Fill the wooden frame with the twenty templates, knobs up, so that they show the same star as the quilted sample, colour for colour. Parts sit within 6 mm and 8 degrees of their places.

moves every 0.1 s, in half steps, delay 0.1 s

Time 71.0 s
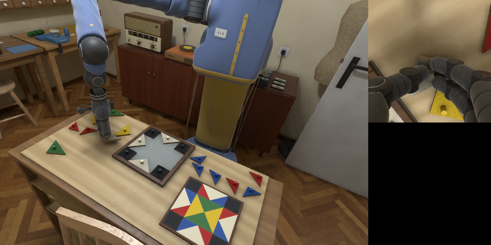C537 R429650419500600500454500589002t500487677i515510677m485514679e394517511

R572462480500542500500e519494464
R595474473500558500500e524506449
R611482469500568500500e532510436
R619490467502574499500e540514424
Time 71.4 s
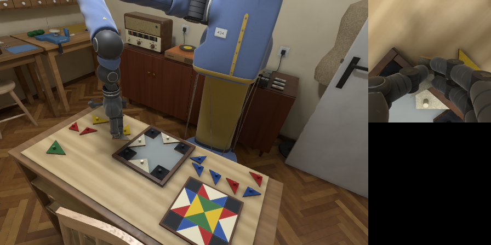C537 R445644414500600499487501599002t500487677i515510677m485514679e397514505

R621494466500574500500e542520423
R621498466500576500500e544522424
R621498466499578498500e549526424
R624498464499578498500e552526425
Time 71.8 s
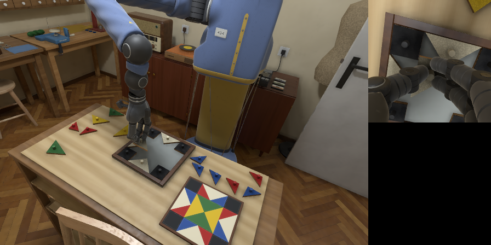C537 R470643407500600500540500591002t500487677i515510677m485514679e407517489

R623498465500576500500e560530420
R614504470500570500500e562508428
R598508474499560498500e563492437
R570512481499544498500e546500455
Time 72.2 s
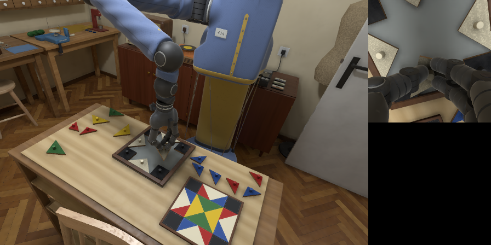C537 R494644400500600500581500558002t500487677i515510677m485514679e420520472

R544518489499530498500
R522524494499516498500
R509524500
R503518501500500500500
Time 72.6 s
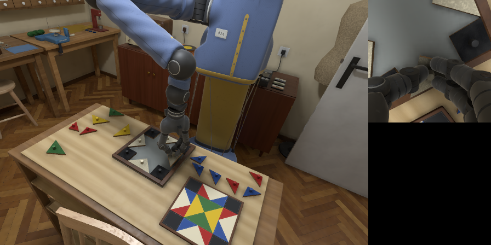C537 R503649398500600500591500542002t500487677i515510677m485514679e427522465

R503506501
hold
hold
hold
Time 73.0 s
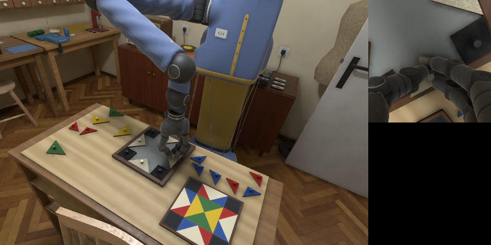C537 R503650398500600500591500542002t500487677i515510677m485514679e428524464

hold
hold
R501498502
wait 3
R502500499
R501502497
R500506500
